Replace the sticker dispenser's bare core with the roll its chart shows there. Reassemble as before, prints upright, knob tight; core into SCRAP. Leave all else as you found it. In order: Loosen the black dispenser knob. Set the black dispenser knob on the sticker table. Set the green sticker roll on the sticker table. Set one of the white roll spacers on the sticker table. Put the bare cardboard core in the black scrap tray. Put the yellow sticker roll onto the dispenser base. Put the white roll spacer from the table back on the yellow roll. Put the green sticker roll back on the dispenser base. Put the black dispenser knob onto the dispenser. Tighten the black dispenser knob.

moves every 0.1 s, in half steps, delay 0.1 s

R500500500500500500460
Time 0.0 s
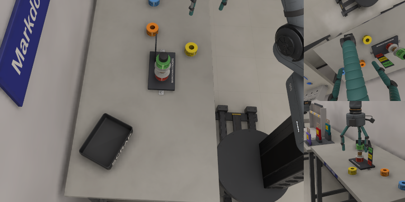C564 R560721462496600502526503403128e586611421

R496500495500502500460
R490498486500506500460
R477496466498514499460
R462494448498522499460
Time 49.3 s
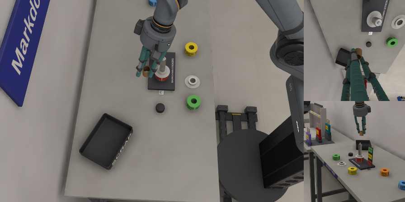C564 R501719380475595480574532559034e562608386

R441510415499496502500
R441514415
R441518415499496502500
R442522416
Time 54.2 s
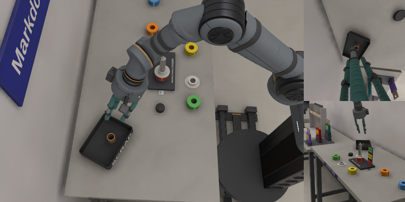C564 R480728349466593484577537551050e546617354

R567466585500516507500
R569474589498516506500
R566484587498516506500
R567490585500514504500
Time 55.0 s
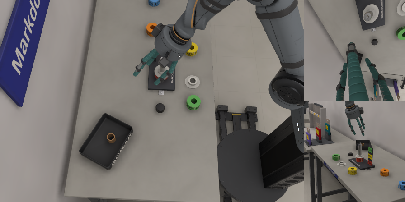C564 R507720384454588491582546534079e565606370

R568504586498512506500
R567506588498514506500
R567510588497514505500
R567514588497514505500
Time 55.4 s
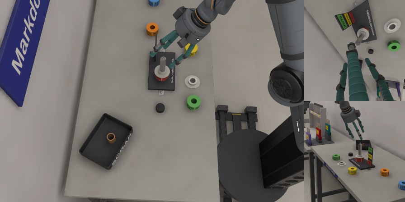C564 R523721406448585494583551523079e577607385

R566518587497514508500
R565524584497514508500
R563532580497516508500
R559542578496516510500
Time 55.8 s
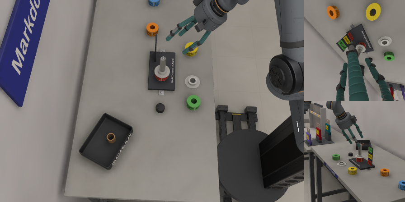C564 R537726424443582498581557513079e587613401

R554556572495518511500
R549568564495518511500
R535578546494518510500
R522580528495516508500
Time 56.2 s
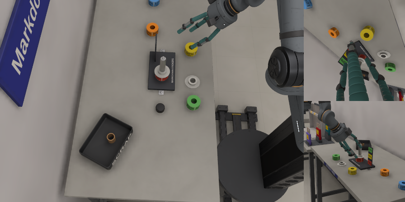C564 R547738437437577502577563502079e595623413

R509562513498510506500
R502538504500506504500
R498518499
hold
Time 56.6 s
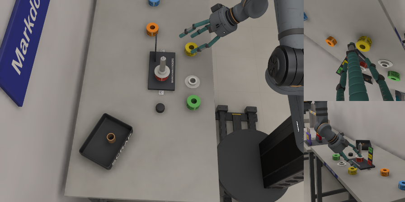C564 R549750440433574504574567495079e599639421

hold
hold
R500508500
R502518501
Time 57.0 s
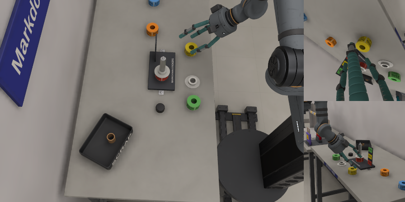C564 R549750440433574504574567495079e599638421

R502532501
R501540503
R501536503
R502524501501500498478
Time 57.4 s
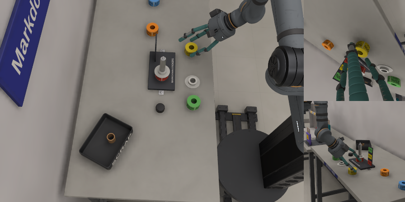C564 R549758440433574504574567495079e599646423

R500512500
hold
hold
R500500500
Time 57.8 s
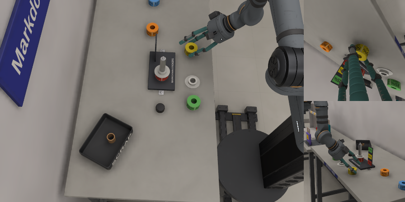C564 R549759440434575504575567496064e599647423

hold
hold
R500488500
R500474500500502500504
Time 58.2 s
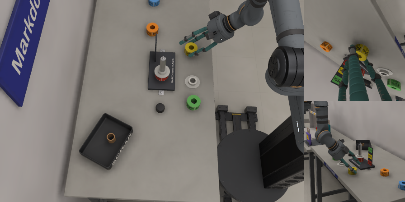C564 R549759440434575504575567496062e599646423

R500450500
R500426500500498500500
R498408499
R497400498499494502500
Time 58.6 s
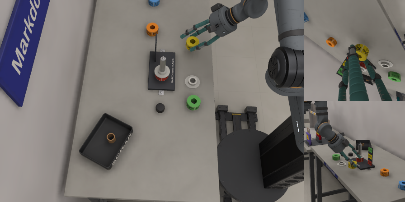C564 R549744440434575505575566496062e599632418

R493398493497492501500e499410476
R487400487498492499500e493416470
R476408475500490500500
R462422459499484502500
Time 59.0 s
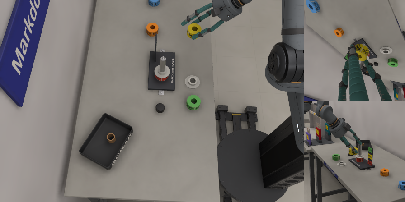C564 R546722437435576501576565500062e597614410

R445454441499478502500
R434488429499472502500
R433502431499470502500
R442502439499474502500
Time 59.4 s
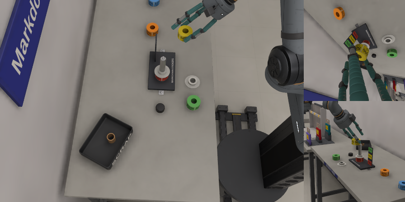C564 R533717423435575488574566514062e589611403

R460502455499482502500
R475500472499488502500
R489500488
hold
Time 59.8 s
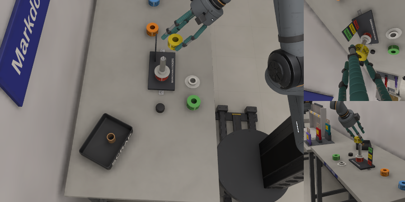C564 R527717416436575481572566521062e584611402

hold
hold
R494498491
R481500481
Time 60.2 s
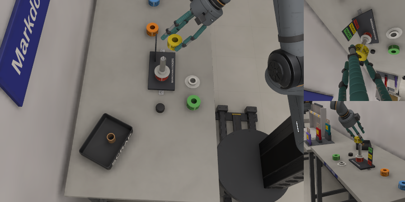C564 R527717416436575481572566521062e584611402

R463504462
R453510451
R460526458
R477538476502500501500
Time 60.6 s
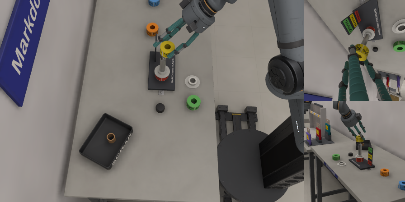C564 R518720407437575481572566521062e578613396

R493536493
R498530499
R500530500
R500538500
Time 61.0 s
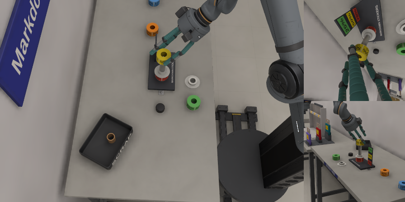C564 R517727406436574481571567521062e575619398

R500552500
R501564498
R501562498
R501552498
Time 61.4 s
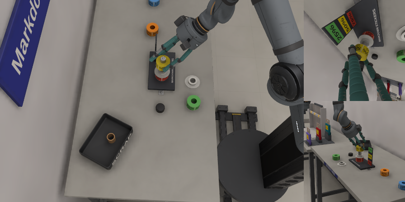C564 R517738406436574482571567521062e574627401

R501534498
R501518498500500500512
R501508498
hold
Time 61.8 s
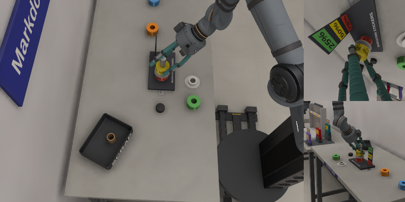C564 R517745406436574482571567521067e572634404

hold
hold
hold
R500488500
R500472500
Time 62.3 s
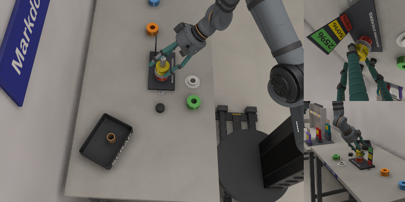C564 R517745406436574482571567521074e572634404

R500450500
R500430500
R502420501
R511420498498500499486
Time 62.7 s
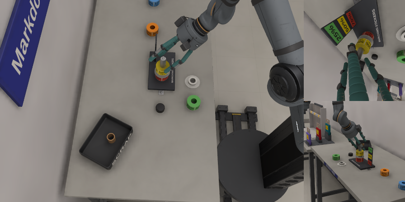C564 R517735406436574482571567521074e574625400

R544440495498502499500
R579464488499504502500
R598492487498506503500e565478513
R600514485498506503500
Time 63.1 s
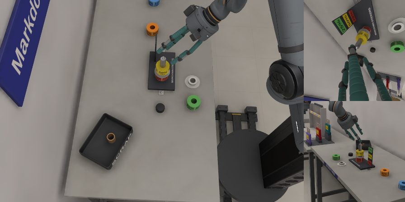C564 R529721404435574484572567519060e586612396

R587544487499504502500
R573570485498502499500
R554588489498502499500
R537596495498504499500
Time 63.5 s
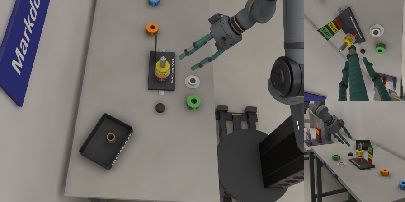C564 R546732402433573486571568516060e598623405

R522594495
R512584496501502498500
R506560499501502498500
R503536499
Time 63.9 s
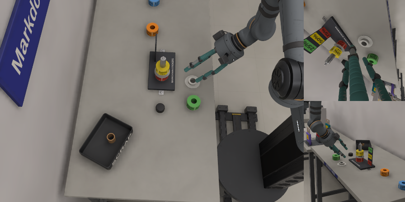C564 R550750401433573486571569515060e601637410

R502516501
hold
hold
hold
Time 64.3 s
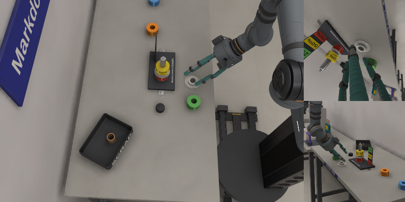C564 R551755401433573487572568514060e601642411

R500512500
R500526500
R498532499
R498530499500500500477
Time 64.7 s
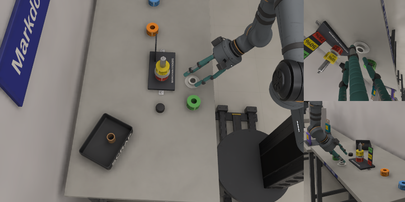C564 R551758401433573487572568514060e600646412

R501518498
R502506501
hold
hold
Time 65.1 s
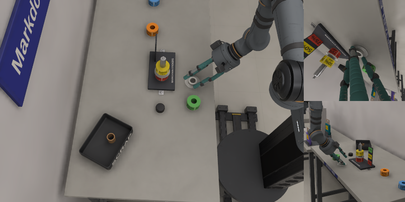C564 R551761401433573487572568514048e601649412

hold
hold
hold
R500488500500500500505
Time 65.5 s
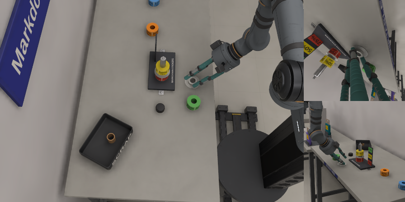C564 R551761401433573487572568514042e601649412

R500472500
R500446500
R500422500
R494404501
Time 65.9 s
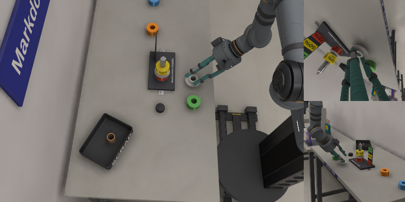C564 R551755401433573487572568514042e600642411

R490396501499498502500
R481394504499496502500
R468398506
R447414509499496502500
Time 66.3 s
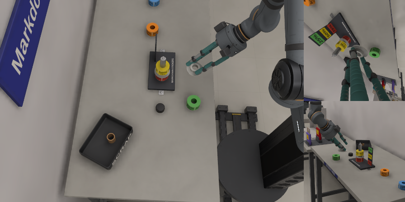C564 R549733401434574487572567515042e598621403

R428432513499494502500e454452471
R408460517499492502500e442480487
R399486521499492502500e437508498
R407512516501494503500e441528507
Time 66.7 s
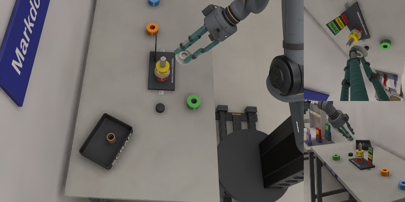C564 R532718404435574483572567518042e585610396

R426530512502496504500e451540514
R458534506e470536514
R486530503
R499518502
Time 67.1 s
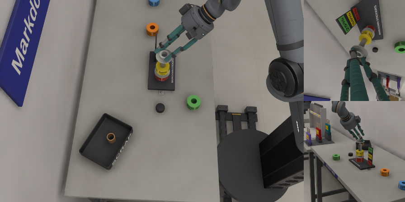C564 R518724406435573481570568521042e577617399

hold
hold
hold
R501508503498500499500
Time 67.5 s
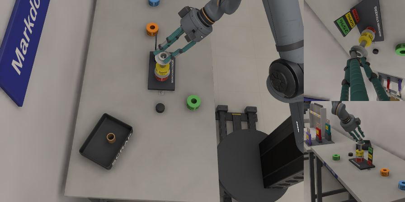C564 R518726406434573482570568521042e577618399

R501516503
R499526502
R499534502
R500544500
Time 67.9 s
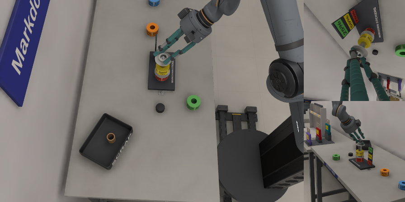C564 R518730407435573481570568520042e576622402

R500548500
R500538500
R500522500500500500513
hold
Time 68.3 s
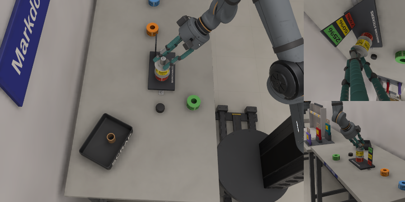C564 R518739407435573481570568520042e575629404

hold
hold
hold
hold
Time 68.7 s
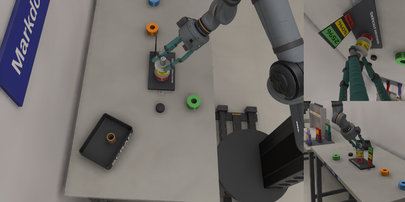C564 R518739407435573481570568520055e575629404

hold
R500490500
R500476500
R500454500
R504436498
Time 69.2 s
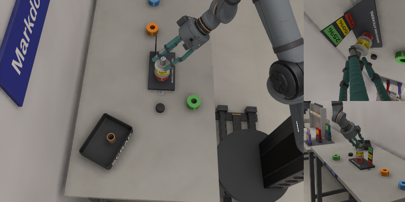C564 R518735407435573481570568520055e576624402

R515430484500498500500
R529438466499494502524
R547462445499492502500
R561486430498490503500
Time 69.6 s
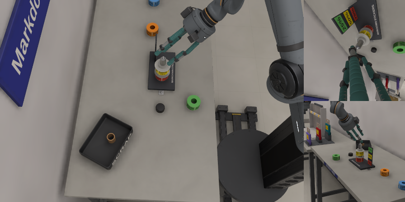C564 R522723403435573480570568522055e580615396

R567504424498490503500
R567518424497492501500
R562534428497492501500
R559550433497490501500
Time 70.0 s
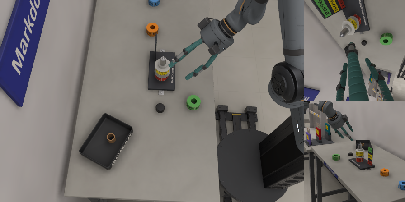C564 R536722388435572476567569525079e588612393

R549570446497490501500
R537582457497492501500
R523584472498494499500
R512576484500494500500
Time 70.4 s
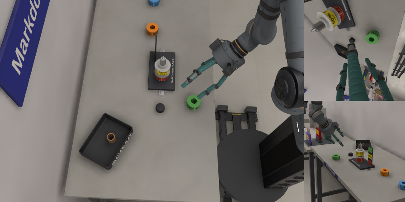C564 R546736376435570471564571528079e594626399

R506556494e500556500
R503534499e499528494
R501514498e496508495
hold
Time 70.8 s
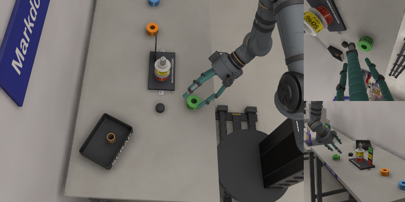C564 R548749374435570469563572530079e595639402

hold
R500500500
R500502500
R500510500
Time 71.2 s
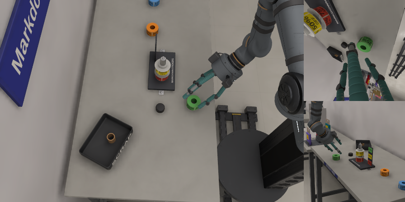C564 R548749374436570470563571530079e595639402

R502518501
R503532499
R503542499
R501536498
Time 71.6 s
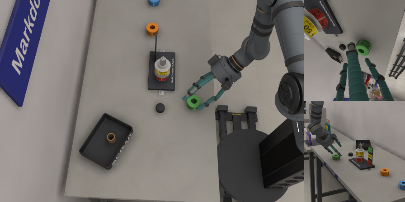C564 R548755374436570469563571530079e595643403

R500524500501500498477
R502512501
hold
R500502500
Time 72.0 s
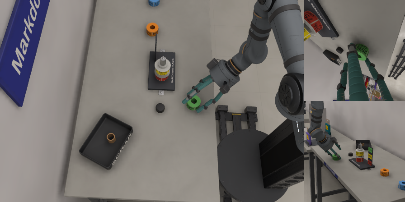C564 R548759374436570470564571530072e595649404

hold
R500500500
hold
hold
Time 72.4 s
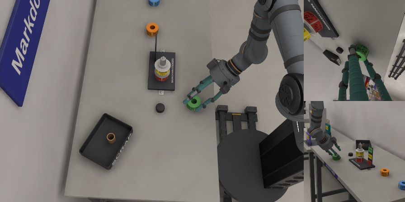C564 R548759374436571470564571530061e595649403

R500500500500500500506
hold
hold
R500488500
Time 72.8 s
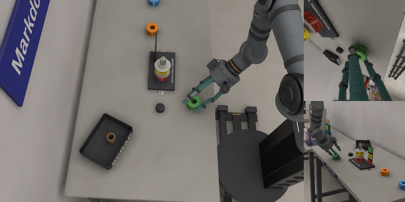C564 R548759374436571470564571530061e595649403

R500474500
R500450500
R499428502
R497410505
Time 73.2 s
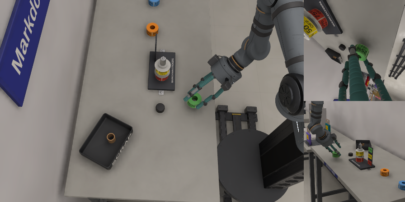C564 R548749374436571470564570530061e595638400

R493400507499502502500
R484400514499504502500
R476404523499504502500e494414446
R462414537499504502500e488432440
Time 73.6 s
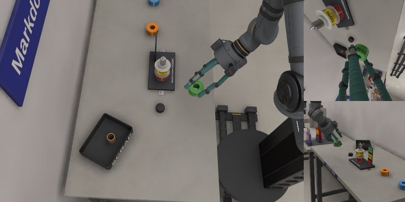C564 R545728377436571472565570529061e594617391

R450426549499506502500
R439450563499508502500
R429474574499508502500
R427490577501510503500
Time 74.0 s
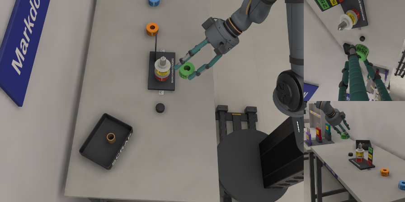C564 R533717390435572474567570525061e588610386

R428498575501512503500
R434506567501512503500
R444516559501510503500
R464522538
